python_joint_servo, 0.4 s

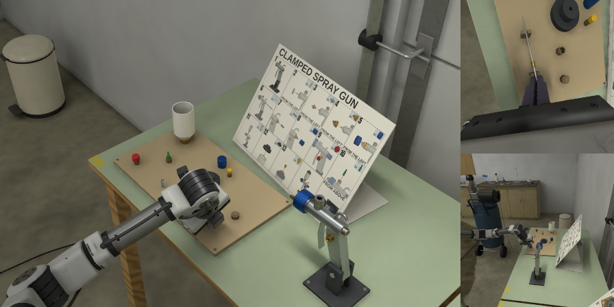R joints -45 61 65 87 -36 -95 76, 891 100 26, 39 20 -90, 91 -23 34, 3. Torso joints 632. Base. Camera 155 -467 1030, 63 43 -65, 56 -83 -1
arm.servo_j([-0.779, 1.070, 1.140, 1.525, -0.629, -1.663, 1.318])
arm.gripper.move(0.003)
torso.move(0.632)
base.move(0.000, 0.000, 0.000)

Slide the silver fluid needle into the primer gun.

arm.servo_j([-0.771, 1.084, 1.129, 1.524, -0.638, -1.676, 1.318])
arm.gripper.move(0.000)
